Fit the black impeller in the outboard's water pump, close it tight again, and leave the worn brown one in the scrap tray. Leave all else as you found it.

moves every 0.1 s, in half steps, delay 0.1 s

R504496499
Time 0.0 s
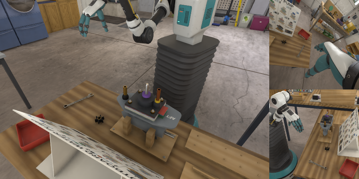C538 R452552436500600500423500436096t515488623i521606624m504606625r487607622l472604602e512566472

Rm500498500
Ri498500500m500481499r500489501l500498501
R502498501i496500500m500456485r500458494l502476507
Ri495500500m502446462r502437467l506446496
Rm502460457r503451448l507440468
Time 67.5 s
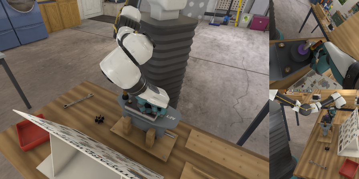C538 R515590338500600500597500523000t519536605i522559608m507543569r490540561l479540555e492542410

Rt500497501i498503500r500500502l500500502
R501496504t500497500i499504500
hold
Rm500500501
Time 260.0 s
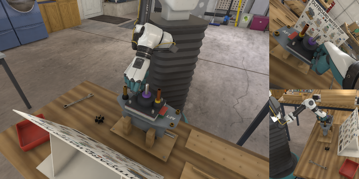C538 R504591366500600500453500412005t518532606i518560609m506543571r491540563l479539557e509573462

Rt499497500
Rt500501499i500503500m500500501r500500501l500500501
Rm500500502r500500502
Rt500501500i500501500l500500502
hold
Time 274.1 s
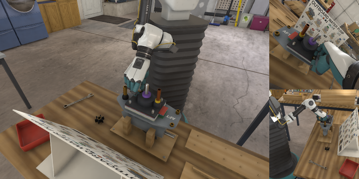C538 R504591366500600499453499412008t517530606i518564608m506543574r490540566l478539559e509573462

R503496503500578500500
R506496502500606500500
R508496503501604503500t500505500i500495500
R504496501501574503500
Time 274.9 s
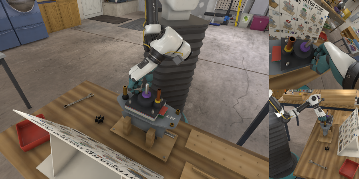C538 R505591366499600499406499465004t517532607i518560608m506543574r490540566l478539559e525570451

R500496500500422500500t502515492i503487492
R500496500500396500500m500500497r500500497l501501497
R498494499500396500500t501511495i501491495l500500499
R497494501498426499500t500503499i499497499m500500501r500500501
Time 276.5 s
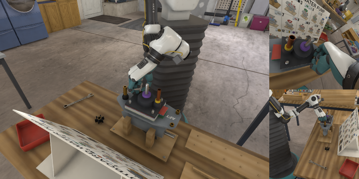C538 R504591367500600500413500451000t517535605i522557607m507543571r491540564l479539557e521572455

R500494500500396500500t502511495i499489494m500500498l500500499
R500494500500426500500t500504498i502496498m500500501r500500501l500499500
R500494500500470500500t500499500i504500500l500499501
R501496503500532500500t500497501i504503500
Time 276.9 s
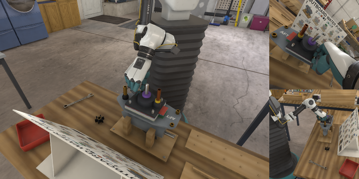C538 R504591366500600500453500412001t518534606i519557608m507543570r491540562l479539556e509573462

R503498503498578499500t499496499i502503499
R506498502500604500500
R506496500500604500500t500505500i498499500m500500503r499500503l500500503
R504496501499574502500t501504501i496496501
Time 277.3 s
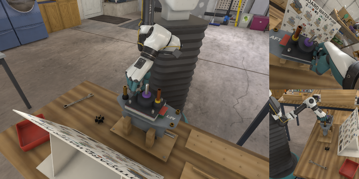C538 R504591367500600500423500436006t517530605i522560607m507543571r491540563l479539557e519573457

R501496503499538502500
R499498502502510501500t500500499i498498499
R501498504502494501500t501507496i501493495m500500498r500501498l500500498
R501498503500458500500t501513493i502488492m500500497r500500497l501500497
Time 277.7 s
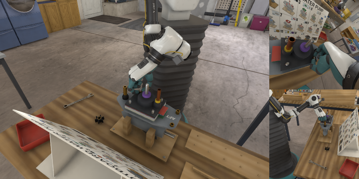C538 R505591366500600500406500465003t517532606i518558608m507543574r490540566l479539559e524570451

R501496503500422500500t502515492i503487492m500500497
R499496502500396500500t501515493i503486492m500500497r500500497l501501497
R499496502498394499500t500511495i502489495l500500498
R499496502498426499500t500504498i501496498m500500501r500500501l500500501
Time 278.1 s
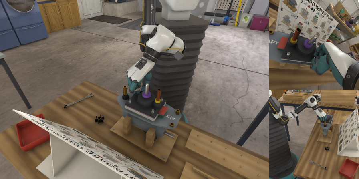C538 R505591366500600500427500431001t518534606i518558607m507543570r490540563l479539556e518573457

R499496504498470499500t500499500i500501500
R501496503500530500500t500496500i500503500
R503496503500576500500i499503499
R506496500500604500500
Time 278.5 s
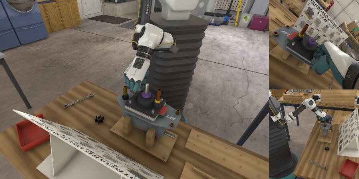C538 R504591367500600500441500419005t518531606i518560608m507543571r490540564l479539557e515573459

R506496502499604502500t499505501i500496501m499500503r500500502l500500503
R504496501499572502500t499505501i500496501
R502496501500536500500i500496500r500500502
Rt501502498i501497498
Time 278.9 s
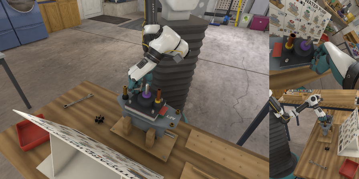C538 R505591367499600500407499463003t517533607i518559609m506543573r490540566l478539560e524570451

R501498503500494500500t502508495i502492495m500500498r500501498l501500498
R501498503500458500500t503514492i503487492m501500497r500500497
R500498500500422500500t502515492i502487492m501500497r500500497l501500497
R498496499500398500500t502515493i501486492m500500497r500500497l501500497
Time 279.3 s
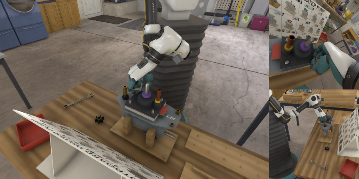C538 R505591367500600500413500451000t518535605i522557607m506543571r490540564l479539558e521572455

R498494499497396501500t502511495i498490494m500500498l500500498
R498494499497426501500t502503499i498496498m500500501r500500501l500500501
Rt501499500i500501500
Rt500497500i500503500
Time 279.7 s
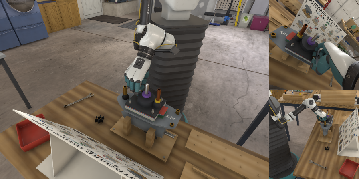C538 R504591367500600499452499412001t518534606i523557608m507543570r490540563l479539557e509573462

Rt500496500i500503499l500500501
hold
Rt500500499i500504500
Ri500504500
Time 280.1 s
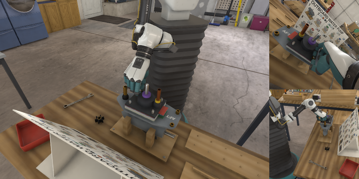C538 R504591367500600499453499412006t518530606i523559607m507543571r490540564l479539558e509573462

hold
hold
hold
R504498501502538501500i500501501
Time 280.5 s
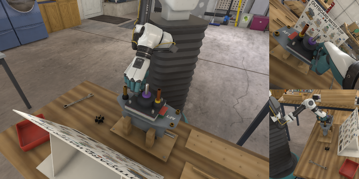C538 R504591366500600499453499412006t518531605i522563607m507543571r490540564l479539558e509573462

R504498501502578501500
R508498503500606500500
R506496502499604502500t499499501i497498500m500500503r500500503l500500502
R504496501499574502500i496496500
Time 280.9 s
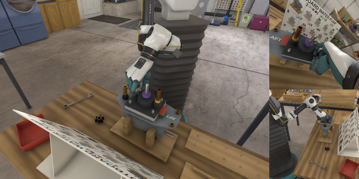C538 R505591367500600500417500444007t518531605i522563608m507543571r490540564l479539558e522572454

R499496502500536500500i497496500r500500502
Ri499495500
R499496504500494500500i500495500
R501496503502458501500i500495500
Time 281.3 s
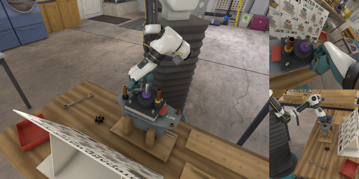C538 R504591366500600499406500465005t517530606i519558608m507543574r490540566l478539560e524570451

R502498501502422501500t500502500i500499499
R502498501500396500500t501508497i501494496m500500498r500500498l501500498
R502496501498396499500
R501496503497426501500t500501499i500498499m500500499r500500499l500500499
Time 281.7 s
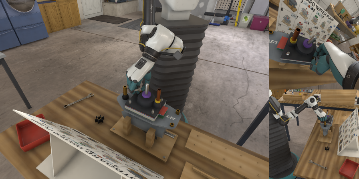C538 R504591366500600501435500424002t518533606i519557607m507543573r490540565l479539559e513573460

R501496503497472501500t500496502i500501501m500500501r500500502l499500501
R503496503500532500500t499494502i500503501r500500502
R506496502501578498500t499494501i500503500m500500501r500500501l500500501
R508496503500604500500t499499499
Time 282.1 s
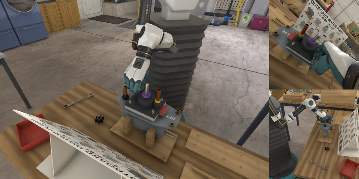C538 R504591367500600500442500419008t518528607i518559609m507543573r490540566l478539559e515573459

R506496502499604502500t500506499i500494500m499500501l501500500
R502496501499574502500t500506500i500495500
R500496500499538502500t500505500i500500499
R501498504t500501500i500499499
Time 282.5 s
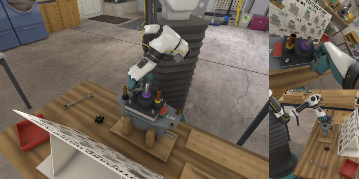C538 R505591366500600500407500463004t517532607i518558609m506543574r490540566l479539559e524570451

R502498505500494500500t501505497i501492496m500501499r500500499l500500499
R501498503500460500500t502510494i503486493m500500497r500500497l500500497
R499498502500422500500t501513493i503485491l501500497
R499496502500398500500t501513493i503485491m500500497r500500497
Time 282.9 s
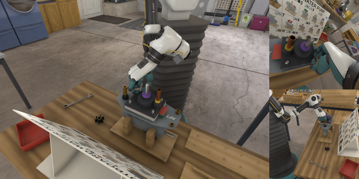C538 R505591366500600500413500451001t518533606i519556608m506543572r490540564l479539557e521572455

R499496504500396500500t500510495i502489494l501500499
R499496504500426500500t500503499i500497499m500500501r500500501l499500500
R498494506498470499500t500498500i499502500l499500501
R499496504498530499500t499495500i498504500
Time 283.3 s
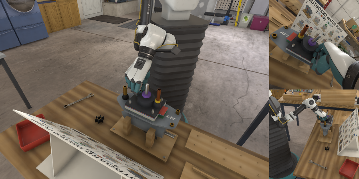C538 R505591366500600500452500412000t519534606i520556608m506543571r490540563l479539556e510573461

R501498504500576500500t499495500i499504500
R503496503500602500500
R506496502499604502500t499504501i500495500m500500503r500500502l501500503
R504494501499574502500i500495500
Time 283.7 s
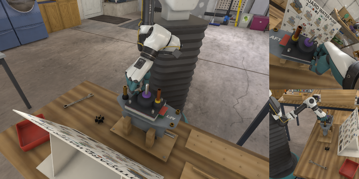C538 R504591367500600500418500443008t518529606i519560608m506543572r490540564l478539557e522571454

R504496501499538502500i500495500
Rt500500499i500498499
R501498503500492500500t501505497i502493496m500501499r500501499l500500499
R501496503500458500500t502511494i503488492m500500497r500500497l500500497
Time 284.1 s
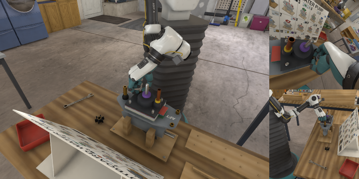C538 R504591366500600500406499466003t517532607i518557609m506543574r490540566l479539560e524570451

R499496502500422500500t502515492i503485490m500500497
R500496500500398500500m500500497r500500497l501500497
R500496500500396500500t502511495i499487492
R502494501499428502500t500504499i501495498m500500501r500500501l500500501
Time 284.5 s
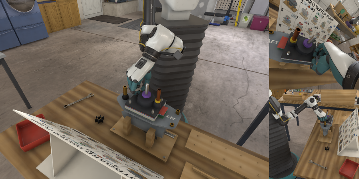C538 R504591366500600500434500425000t518534606i519556607m506543570r490540562l479539556e513573460

R501496503498470499500t499498500i504500500
R503496503498530499500t499496501i504502500
R503498503500578500500t499495500i502504499
R506498502500604500500i501503499
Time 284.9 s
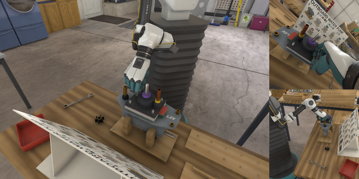C538 R504591366500600500448500415004t518532606i523558608m506543572r491540564l479539558e511573461

R506496502500604500500t500505500i498500500m500500503r500500502l500500502
R504496501499574502500t500505500i495496500
R502496501499538502500
Rt500504500i497501500
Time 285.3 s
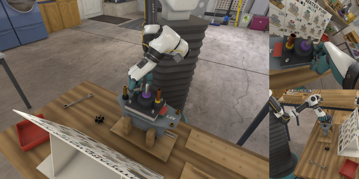C538 R505591366500600499407499463003t517533607i519559608m506543574r491540565l478539559e525570451

R501496504500494500500t501504497i501495497m500500499l500500499
R501496504502458501500t501510494i502490494m500500497r500500497l501500497
R497498501500422500500t501510494i502488493
R498496499500396500500t501508496i502490495m500500497r500500497l501501497
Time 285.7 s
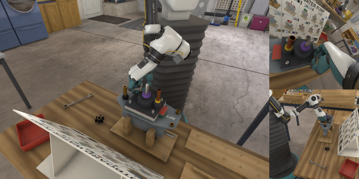C538 R505591367500600500413500451001t518535606i518558607m506543572r491540564l479539558e521572455

R500494500498396499500t500506497i501493496l500500499
R500494500498428499500t500503499i500498499m500500501r500500501l500500501
R501494503498464499500t500499500i500502500
Rt500497500i500504500
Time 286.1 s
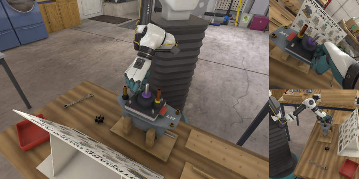C538 R504591366500600500452500412002t518534606i518558607m506543571r491540563l479540557e509573462

R502496501
hold
Ri499502500m500500501r500500501l500500501
Ri499502500r500500502
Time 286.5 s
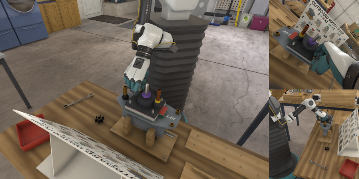C538 R504590366500600499453500412007t518531606i518562607m506543573r491540564l479540558e509573462

Rm500500502l500500502
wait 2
R504498501500540500500t499499500
R503498503502580501500
R506496502502606501500
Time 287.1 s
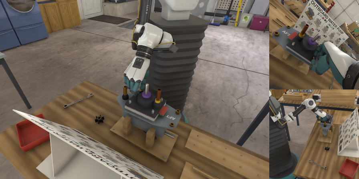C538 R504591366500600499441500419008t518531606i518563607m506543574r491540566l479540559e515573459

R506496502499602502500t500505500i500495500
R504496501499572502500
R501498503499538502500
R499496502502510501500t500498500i500499500
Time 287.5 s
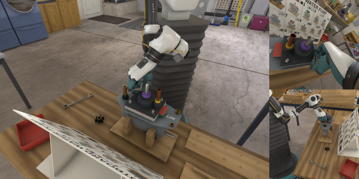C538 R505591367500600500407500463003t517533606i518560608m506543574r491540566l479540559e524570451

R499498502500494500500t501504497i501495497m500500499r499501499l500500499
R499496502500458500500t502511494i502490494m500500497r499500497l500500497
R499498502500422500500t502515492i503487492m500500497r500500497
R500496500500396500500m500500497r500500497l501500497
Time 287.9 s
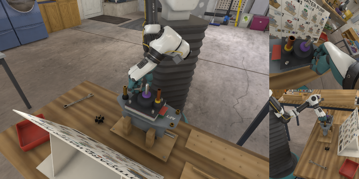C538 R504591367500600500412500452003t518533606i518559607m506543572r490540564l478540557e521572455

R500496500500394500500t501512495i502489495
R500496500498426499500t500504498i499496498m500500501r500500501l500500501
R502498501500470500500t500498500i499501500
R504498501500530500500t500496501i499503500
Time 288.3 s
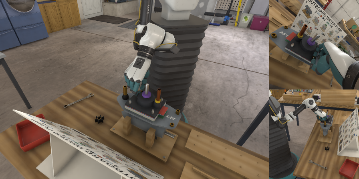C538 R504590366500600500452500412003t518533606i519559608m506543571r490540562l479540556e509573462

R504498501500576500500
R506498502500604500500t500498500
R506496502499604502500t499505499i500495500m500500503r500500503l501499502
R504496501499574502500t499505500i500495500
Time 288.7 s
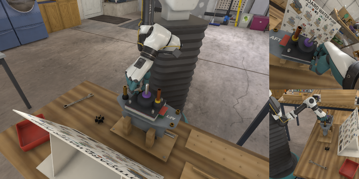C538 R504591367500600500417500444007t518530606i518561608m506543572r490540563l478540557e522571454

R502496501499536502500i500495500l500500502
Rt500499500i500499499
R501496503500494500500t501505497i501494497m500501498r500501499l500500499
R501498503500460500500t502511493i502489493m500500497r500500497l501500497
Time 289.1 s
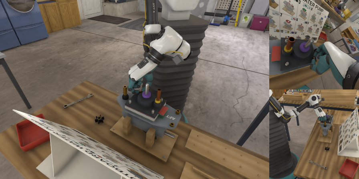C538 R504590367500600500406499465003t517532607i518558608m506543574r490540566l479539560e524570451

R500498500500422500500t502515492i503486491m500500497
R500496500500396500500m500500497r500500497l501500497
R500494500500394500500t501511495i502489494m500500498
R500494500500428500500t501504498i501496498m500500501r500500501l500500501
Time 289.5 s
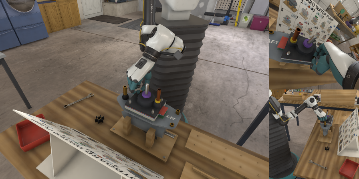C538 R504591366500600500428500431001t517534605i519557607m506543571r490540563l479539557e518573458

R500496500498472499500t500498500i500501500
R502496501498532499500t500496501i500503500
R503498503500576500500t499496500i499504500
R506496502500604500500i499503500
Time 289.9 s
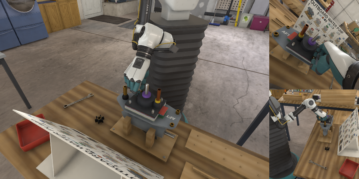C538 R504590366500600500441500419005t518531606i518559608m507543572r490540564l479539557e515573459

R506496502499604502500t499504500i500495500m500500503r500500502l500500502
R504496501499574502500i501495500
R501498503501538503500i500497500
R501498503502510501500t501502499i501497498
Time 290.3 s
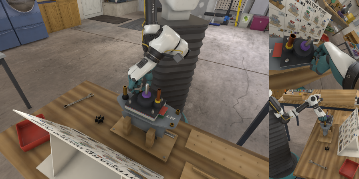C538 R505590366500600499407499463003t517532607i518558609m507543574r490540566l479539559e524570451

R501498503500494500500t502508496i502491495m500500497r500501498l500500498
R501498503500458500500t502513492i503487491r500500497
R500498500500422500500t502514492i503486491m500500497l501500497
R500496500500396500500t501513494i502487493m500500497r500500497
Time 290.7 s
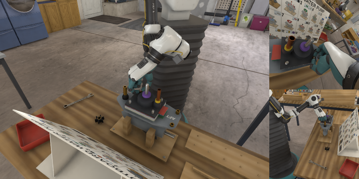C538 R504591366500600500409500458001t518534606i519557608m507543572r490540564l479539558e524571452

R500494500498396499500t501509497i502491496
R502494501498428499500t500503499i500497499m500500501r500500501l500500501
R502496501500472500500t501499499i497501499
R504496501500532500500t500497499i498503499l499500501
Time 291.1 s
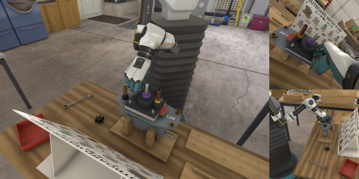C538 R504590366500600500452500412001t517534606i519557608m507543570r491540562l479539557e509573462

R504498501500578500500t500496501i499503499
R506498502500604500500t500497501
R506496502500604500500t500503501i500496501m500500503r499500503l501500503
R504496501499574502500t500505500i500496501
